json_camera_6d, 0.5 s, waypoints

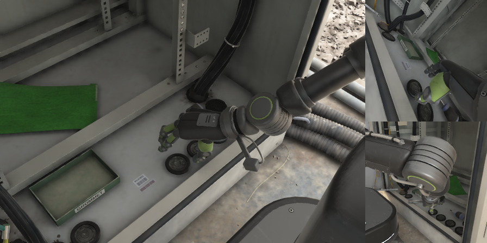R -5 62 825, -32 57 75, -92 -39 -9, 60, tips 16 12 113, 26 87 113, 7 88 114, -12 46 63, -25 44 58. Camera 807, 4 -67 -74
{"arm": {"position": [-0.005, 0.062, 0.825], "rotation": [-0.244, 0.718, -0.651, -0.916, -0.392, -0.089], "gripper": 0.060, "thumb": [0.016, 0.012, 0.113], "index": [0.026, 0.087, 0.113], "middle": [0.007, 0.088, 0.114], "ring": [-0.012, 0.046, 0.063], "little": [-0.025, 0.044, 0.058]}}

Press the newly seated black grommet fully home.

{"arm": {"position": [-0.005, 0.062, 0.825], "rotation": [-0.243, 0.718, -0.652, -0.916, -0.392, -0.090], "gripper": 0.045, "thumb": [0.067, 0.069, 0.087], "index": [0.028, 0.127, 0.091], "middle": [0.006, 0.127, 0.102], "ring": [-0.016, 0.089, 0.102], "little": [-0.033, 0.065, 0.086]}}
